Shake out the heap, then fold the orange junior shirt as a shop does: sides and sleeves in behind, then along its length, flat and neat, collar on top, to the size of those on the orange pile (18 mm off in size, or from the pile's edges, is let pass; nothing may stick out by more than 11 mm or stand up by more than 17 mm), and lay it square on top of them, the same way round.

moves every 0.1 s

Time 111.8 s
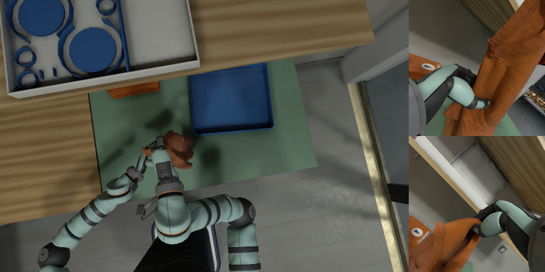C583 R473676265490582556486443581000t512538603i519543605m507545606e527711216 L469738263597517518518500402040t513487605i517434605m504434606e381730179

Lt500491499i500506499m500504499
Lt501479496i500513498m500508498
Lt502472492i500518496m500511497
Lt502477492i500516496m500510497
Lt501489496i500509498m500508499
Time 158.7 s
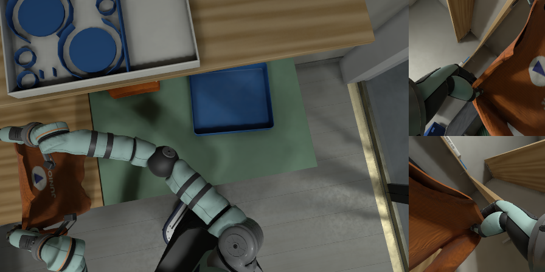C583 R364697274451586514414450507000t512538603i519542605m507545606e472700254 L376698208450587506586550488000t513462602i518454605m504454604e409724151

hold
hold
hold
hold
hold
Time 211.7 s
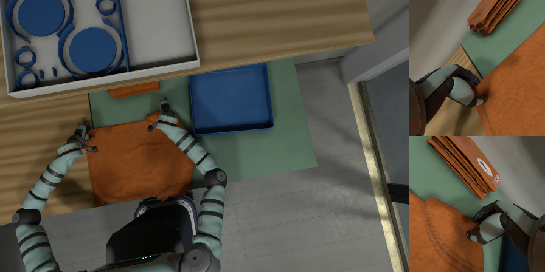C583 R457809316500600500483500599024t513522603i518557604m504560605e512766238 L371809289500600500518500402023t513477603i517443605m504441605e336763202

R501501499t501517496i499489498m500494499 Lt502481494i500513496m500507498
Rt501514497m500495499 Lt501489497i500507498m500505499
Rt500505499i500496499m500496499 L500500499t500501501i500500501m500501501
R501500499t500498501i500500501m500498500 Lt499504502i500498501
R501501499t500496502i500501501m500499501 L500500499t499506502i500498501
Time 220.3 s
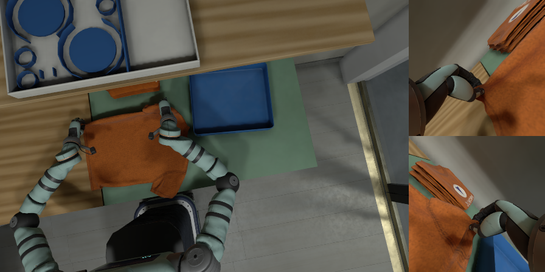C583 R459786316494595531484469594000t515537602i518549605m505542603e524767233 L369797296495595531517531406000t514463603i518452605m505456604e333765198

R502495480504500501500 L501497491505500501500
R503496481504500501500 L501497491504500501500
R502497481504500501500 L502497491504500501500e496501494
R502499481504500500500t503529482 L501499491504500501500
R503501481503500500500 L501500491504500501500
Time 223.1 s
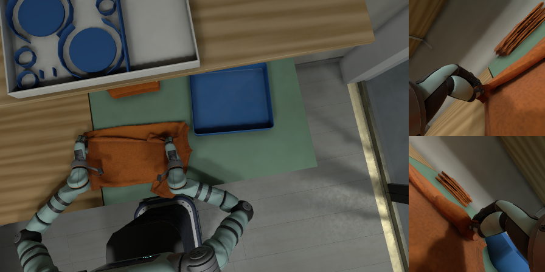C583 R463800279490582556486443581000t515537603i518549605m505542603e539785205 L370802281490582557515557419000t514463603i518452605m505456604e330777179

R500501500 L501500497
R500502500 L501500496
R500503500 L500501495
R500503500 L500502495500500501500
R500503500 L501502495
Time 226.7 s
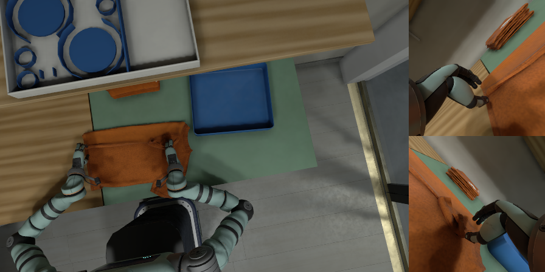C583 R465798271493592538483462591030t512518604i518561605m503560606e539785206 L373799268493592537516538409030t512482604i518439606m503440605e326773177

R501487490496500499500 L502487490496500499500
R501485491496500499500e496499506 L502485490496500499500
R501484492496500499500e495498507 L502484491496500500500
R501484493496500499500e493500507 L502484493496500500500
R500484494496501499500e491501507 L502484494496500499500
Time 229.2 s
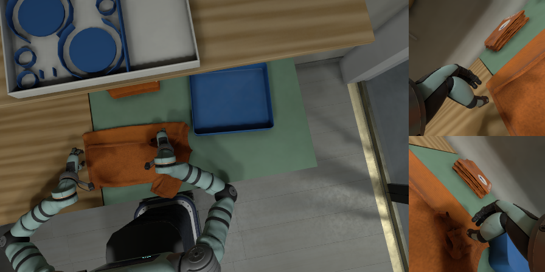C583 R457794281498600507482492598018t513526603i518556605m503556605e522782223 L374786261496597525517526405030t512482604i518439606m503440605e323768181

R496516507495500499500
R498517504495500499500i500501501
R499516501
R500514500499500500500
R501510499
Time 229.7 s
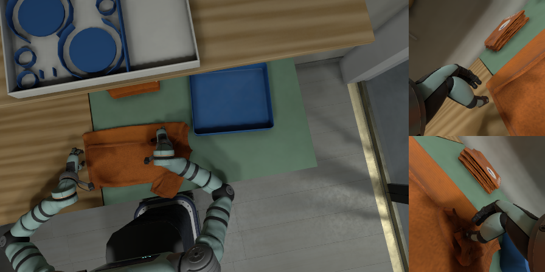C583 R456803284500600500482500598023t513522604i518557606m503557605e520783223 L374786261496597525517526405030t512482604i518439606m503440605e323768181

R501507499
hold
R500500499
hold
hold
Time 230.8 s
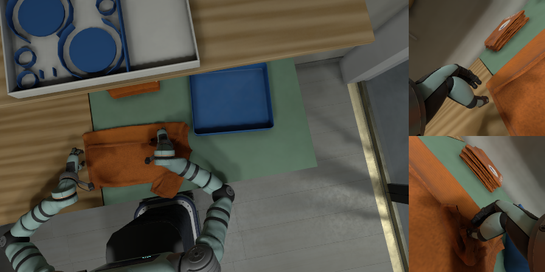C583 R456806284500600500482500598008t513531602i517549604m503553604e520783222 L374786261496597525517526405030t512482604i518439606m503440605e323768181

Rt501507498i500494498m500497499
Rt499494502i501503501m500500501
R501499499t500501500i500499500m500499500
Rt501513495i499492497m500496498
Rt500498501i500502501m500500501
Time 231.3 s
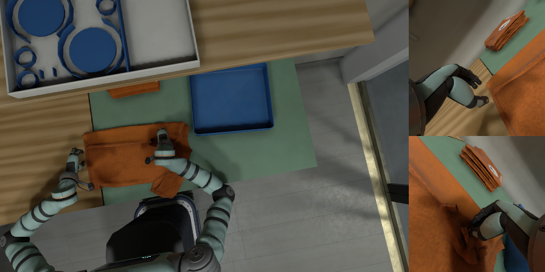C583 R456806284500600500482500598000t513535601i517546603m504551604e520783222 L374786261496597525517526405030t512482604i518439606m503440605e323768181

Rt501507498i500497499m500497500
Rt501512495i500493497m500495499
Rt503522489i499485493m500491496
Rt499492503i500504502m500500501
Rt501496502i501501501m500502501
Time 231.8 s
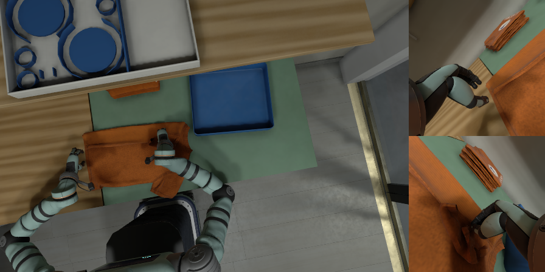C583 R456806284500600500482500598000t512538601i516547604m503547603e520783222 L374786261496597525517526405030t512482604i518439606m503440605e323768181

Rt502506498i502493498m500499500
Rt503520490i500485493m500493497
Rt500495502i500503501m500502501
Rt501502500i500497499m500500501
Rt501492504i501502502m500502503
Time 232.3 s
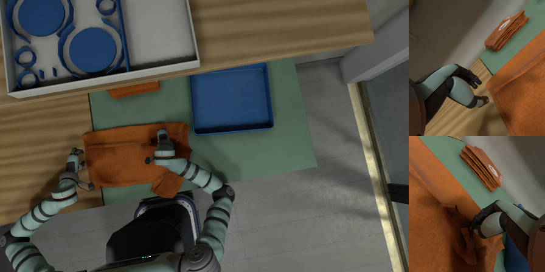C583 R456806284500600500482500598000t513537602i517546604m503547604e520783222 L374786261496597525517526405030t512482604i518439606m503440605e323768181

Rt500498502i501499501m500497501
Rt500499502i500498501m500496501
Rt500503501i500495500m500495500
Ri500495500m500495500
Rt500505500i500494499m500494500
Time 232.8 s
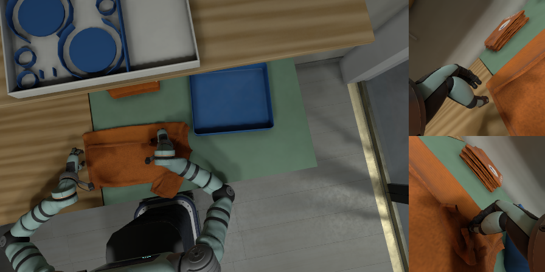C583 R456806284500600500482500598000t512535605i518544606m503542606e520783222 L374786261496597525517526405030t512482604i518439606m503440605e323768181

Rt500506499i500494498
Rt502516494i499489496m501495497
Rt504531485i497480490m502489493
Rt506540476i496474485m502486491
hold
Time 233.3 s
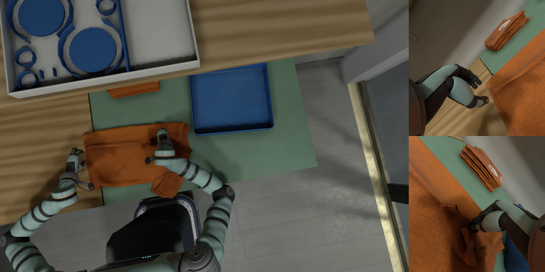C583 R456806284500600500482500598000t512542604i518540605m503538605e520783222 L374786261496597525517526405030t512482604i518439606m503440605e323768181

R501499499t507535478
hold
hold
R500496498501500500500
R500494498
R501493497502500501500
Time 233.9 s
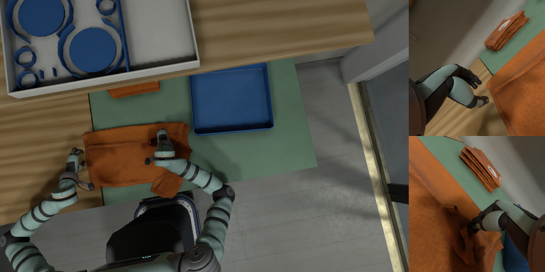C583 R456805283500600501482499598000t512544603i518540605m503537605e521783222 L374786261496597525517526405030t512482604i518439606m503440605e323768181

R501491496503500501500
R501490494503500501500e504498500
R500490492504500501500
R500491491504500501500
R500491491504500500500t501493502i499502501m500505501
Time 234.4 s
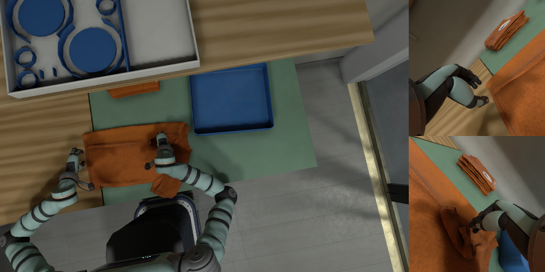C583 R456800280498600508482491598000t512544603i518540605m503537605e523784220 L374786261496597525517526405030t512482604i518439606m503440605e323768181

R500492491504500500500
R500494491504500501500i499500500
R500496492t500495500i500498499
R500497494501500500500t500497500i500496499
R500498497501500500500t500496500i500498499
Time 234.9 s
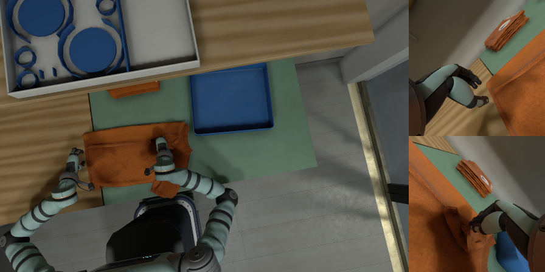C583 R456798276498599513482486597000t512540603i519543606m503539604e524785218 L374786261496597525517526405030t512482604i518439606m503440605e323768181

Rt499497500i500499500
Rt499497500m499503501
Rt499498500i500499500
Rt499499499i500498499
hold
hold
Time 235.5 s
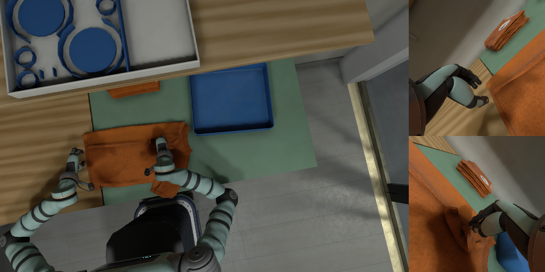C583 R456798276497599514482486597000t512540602i519543606m503538604e524785218 L374786261496597525517526405030t512482604i518439606m503440605e323768181

R500498499499500500500t499496500i501500500m499504501
R500498500498500500500t499492501i501503501m499507502
R499497501496500499500t498485501i500511501m498513502
R499497502495500499500t498490502i500507501m499508502
R499497502494500499500t499489501i500509500m500510500
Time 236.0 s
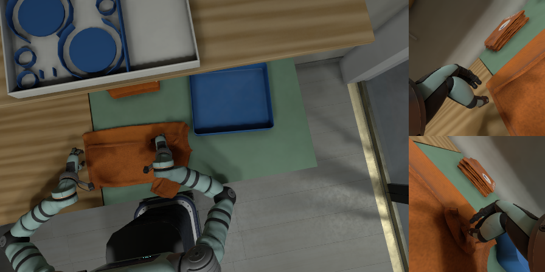C583 R455798277498600507482493598009t511528603i520551607m501549606e522785219 L374786261496597525517526405030t512482604i518439606m503440605e323768181

R498497503493500498500t501496501i499503500m501504500
R498497503492500498500t501492501i499507500m501509500
R498496503492500499500t501498501i499502499m501503500
R498496503492500499500t501493500i499507499m501507499
R499496503493500498500t501499500i499501499m501501499
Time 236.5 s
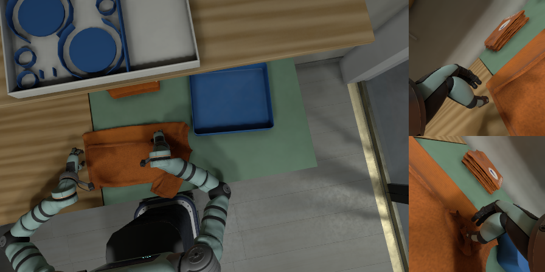C583 R454797279501600491482509598025t512521604i519558606m503558605e516782224 L374786261496597525517526405030t512482604i518439606m503440605e323768181

R499497502494500499500t501494500i499506500m500506500
R498497501494500499500t501498501i499502500m500502501
R499497501495500499500t501493501i499507500m500508501
Rt500489501i500511500m500511500
R500498499499500500500t500486500i500514500m500514500
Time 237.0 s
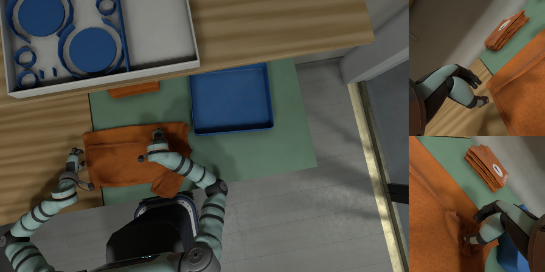C583 R453796280503599483482517597044t513512605i518567606m503568606e513780228 L374786261496597525517526405030t512482604i518439606m503440605e323768181

hold
R501499499
hold
hold
R501500499
R500502499
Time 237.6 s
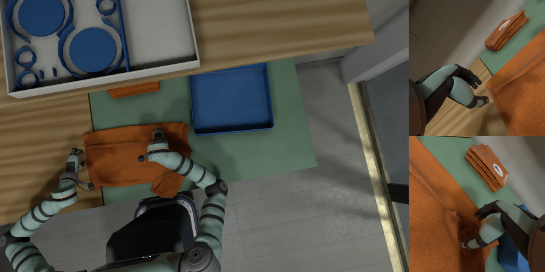C583 R453796280503598483482517597060t513503605i518575606m503575606e513780227 L374786261496597525517526405030t512482604i518439606m503440605e323768181

R500503499
R501505499
R501507499
R501508499
R500508499
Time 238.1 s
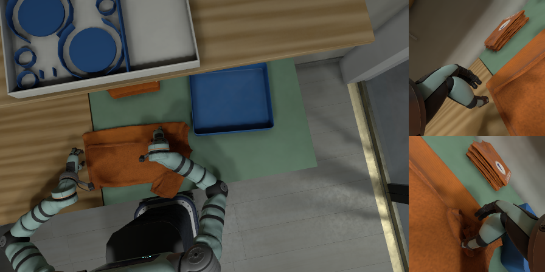C583 R453801280503598483482517597060t513503605i518575606m503575606e514781226 L374786261496597525517526405030t512482604i518439606m503440605e323768181

R500508499
R501507497
R501505496
R502502493
R502500490
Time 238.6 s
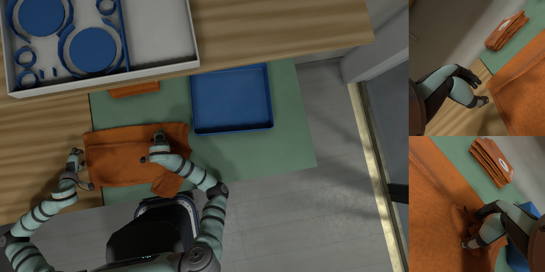C583 R453805278503599483482517597060t513503605i518575606m503575606e515783224 L374786261496597525517526405030t512482604i518439606m503440605e323768181

R502498490
R502498490
R502498489
R502499489
R502498489
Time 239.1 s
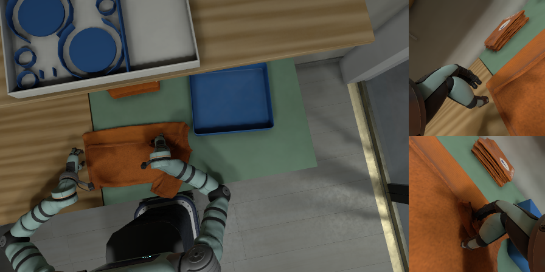C583 R454805273503599483482517597060t513503605i518575606m503575606e516785221 L374786261496597525517526405030t512482604i518439606m503440605e323768181

R502497490
R502498491
R501498492
R501498493
R501498495
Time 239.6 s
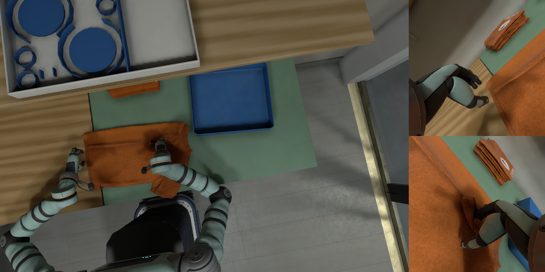C583 R455804268503599483482517597060t513503605i518575606m503575606e518786219 L374786261496597525517526405030t512482604i518439606m503440605e323768181

hold
hold
R500499499
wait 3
R501498497
R501499494
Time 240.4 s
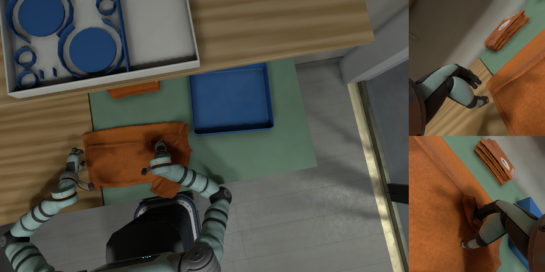C583 R455804267503599483482517597060t513503605i518575606m503575606e518786219 L374786261496597525517526405030t512482604i518439606m503440605e323768181

R501499492
R502499489
R502500487500501500500
R502500485
R501499484
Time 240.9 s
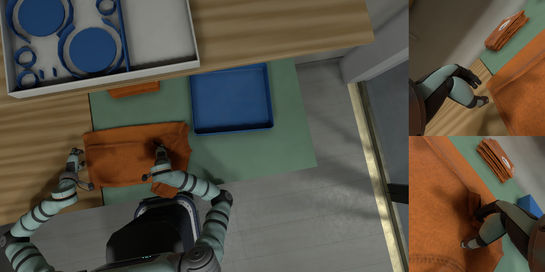C583 R455805261503599483483517597060t513503605i518575606m503575606e519788216 L374786261496597525517526405030t512482604i518439606m503440605e323768181

R501499484501500500500
R501498484
R502499484501500500500
R502499485502500500500
R502498486502500500500
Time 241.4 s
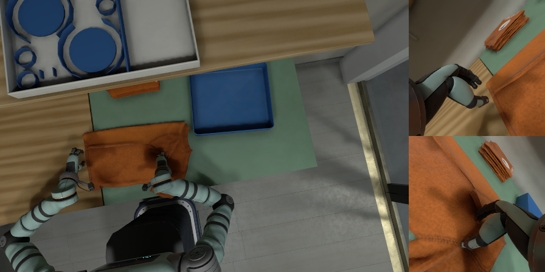C583 R456805252503599486483514598060t513503605i518575606m503575606e521791211 L374786261496597525517526405030t512482604i518439606m503440605e323768181

R502494487503500501500
R502491489504500501500
R502488490504500501500
R502485491505500501500
R502485494504499500500
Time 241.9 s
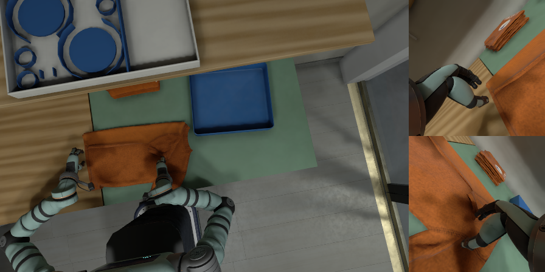C583 R457800248501600494483506598060t513503605i518575606m503575606e521793208 L374786261496597525517526405030t512482604i518439606m503440605e323768181

R502488496503499500500
R504489498503499501500
R506489499503498501500
R507489499502498500500
R508490500502498500500
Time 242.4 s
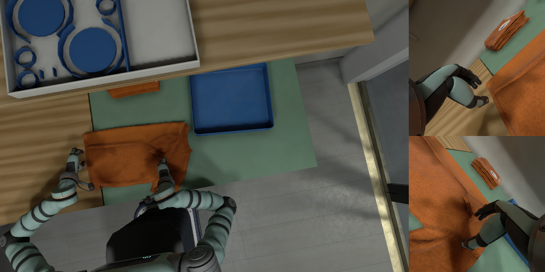C583 R459793247500600500480500598060t513503605i518575606m503575606e523792209 L374786261496597525517526405030t512482604i518439606m503440605e323768181

R510490502503498501500
R512490503503499501500
R513491503502499500500
R514492504502498500500
R516492505503498501500
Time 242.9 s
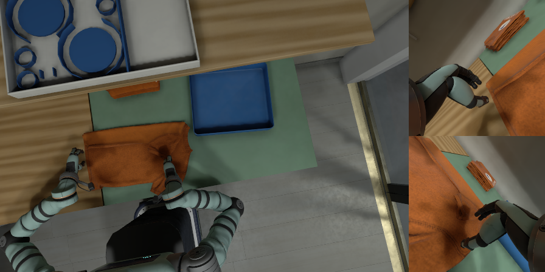C583 R466789250499600504476495597060t513503605i518575606m503575606e530789208 L374786261496597525517526405030t512482604i518439606m503440605e323768181

R516492506503499501500
R516493506502499500500
R515494505502499500500
R511495504502499500500
R508496503e504500495
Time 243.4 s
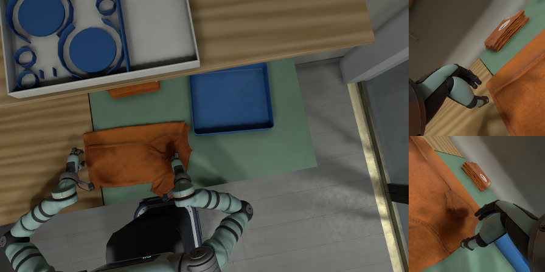C583 R474786253498600508474492596060t513503605i518575606m503575606e539785205 L374786261496597525517526405030t512482604i518439606m503440605e323768181

Re501502497
hold
hold
hold
B496500500
B485501500
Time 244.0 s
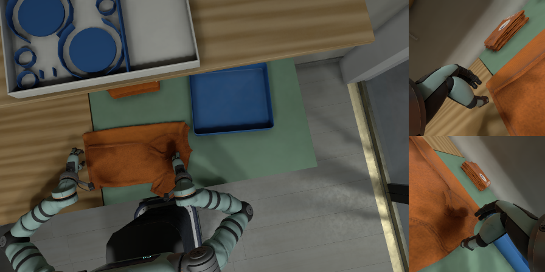C583 R474787253498600508474492596060t513503605i518575606m503575606e539786204 L374787260496597525517525405030t512482604i518439606m503440605e324768180

B470503501
B457504501
B449504501
R500497496501500500500 B446504501
B449504501
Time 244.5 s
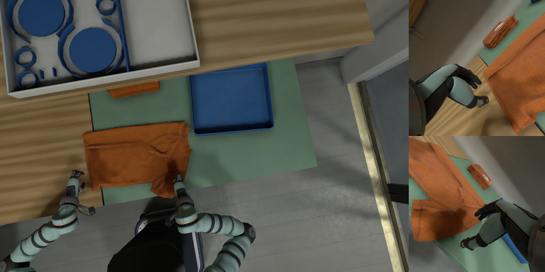C583 R476786228498600509474491596060t513503605i518575606m503575606e541786180 L376786235496597526517526405030t512482604i518439606m503440605e326768156

B459503500
B472502500
R500501504 B487501500
hold
hold
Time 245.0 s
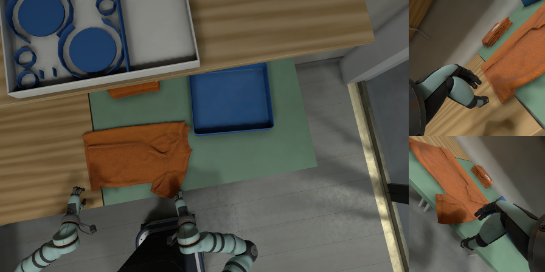C583 R478786215498600509474491596060t513503605i518575606m503575606e542786167 L377786223495597526517526405030t512482604i518439606m503440605e327768143

hold
hold
hold
hold
hold
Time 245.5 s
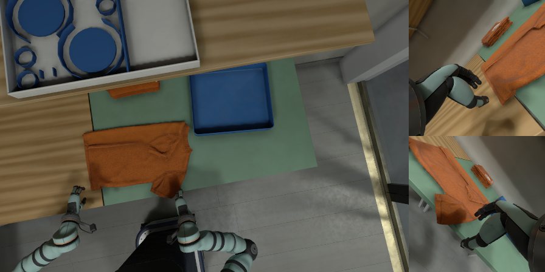C583 R478786216498600509474491596060t513503605i518575606m503575606e543786167 L377786223496597525517526405030t512482604i518439606m503440605e327768143

hold
hold
hold
B492500500
B478499499
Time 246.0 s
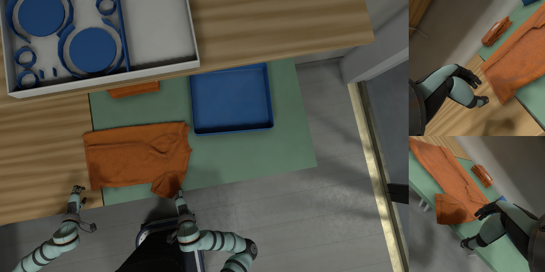C583 R478787216498600508474492596060t513503605i518575606m503575606e543786166 L377787223496597525517525405030t512482604i518439606m503440605e327768142

B465499499
B460499499
B464499499
B477499499
hold
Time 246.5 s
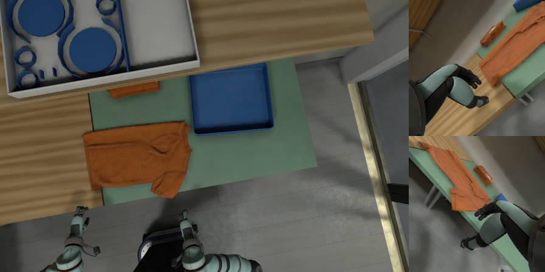C583 R483785195498600510474490596060t513503605i518575606m503575606e547786148 L382785202495596526517527405030t512482604i518439606m503440605e331768125

hold
hold
hold
hold
hold
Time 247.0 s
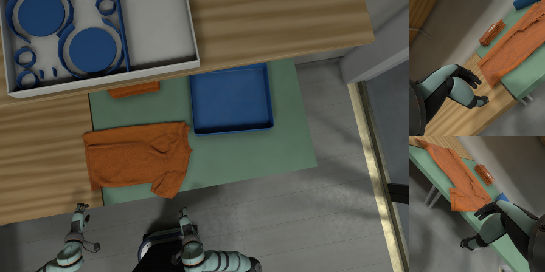C583 R482786198498600509474491596060t513503605i518575606m503575606e547786149 L382786205496597525517526405030t512482604i518439606m503440605e331768125

hold
hold
hold
hold
R497499499503498501500e469529480 L500498500500500500500
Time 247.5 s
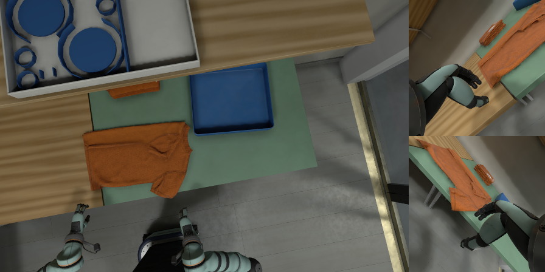C583 R482786198498600509474491596060t513503605i518575606m503575606e547786149 L382786205496597525517526405030t512482604i518439606m503440605e331768125

R496501500505498502500t500501500e432553457 L499499502499500500500
R497502501506499503500t500504500i500499500m500499499e406550446 L499499503
R499507499505499501500t500501500e393532442 L498499504499500500500
R501510497505500500500e423513454 L498500505499500499500
R500509499507500501500e481504469 L499500506499500499500i500501500
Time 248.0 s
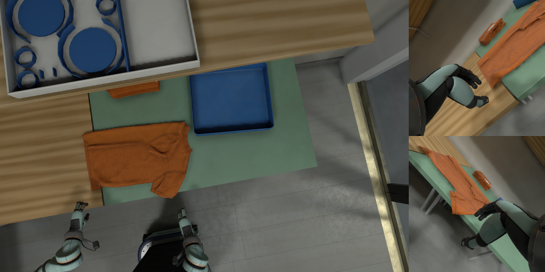C583 R481790198494598518472481594057t513505605i518575606m503574605e503806123 L381787207496597523517524404030t512482604i518439606m503440605e332767127

R499510501510498503500e529502475 L500500509498500500500
R498513501513497504500e550499474 L500500511497500500500t500499500m500501500
R497514501513496505500e552495475 L500501511497500500500
R495514501513495505500i500501500e543493477 L499502510497500500500
R495513501514496505500t500505500i500498500m500498500e530492477 L498502510497500499500
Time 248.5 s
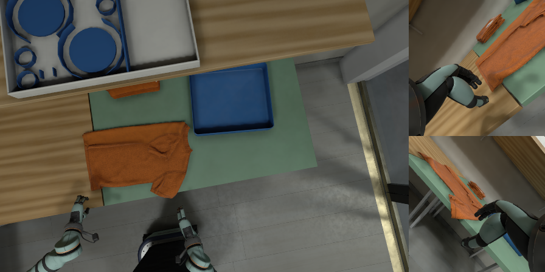C583 R479797200486591538469459586058t513504605i518575606m503574605e524804109 L380788213497598518517518403028t512481604i518440606m503440605e334766131

R495513502514496506500t500501500i500500499m500499501 L498503509497500499500i500501500
R495512502513496506500t500504500i500499500m500498500 L498503509497500500500
R496511502513496506500t500499500i500499500m501500500 L499503510497500500500
R496511503513497506500i500499500 L500503509497500499500
R495511503513497507500 L501502509497500499500
